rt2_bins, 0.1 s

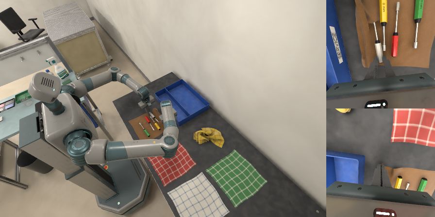R 616 -107 20, 0 0 -100, -100 0 0, 2. L 546 113 17, 0 0 -100, -99 -12 0, 21. Base. Camera 322 -797 1150, 23 60 -77, 85 -50 -13

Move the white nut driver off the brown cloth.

0 128 128 128 128 128 128 255 128 131 128 128 128 128 255 128 128 128
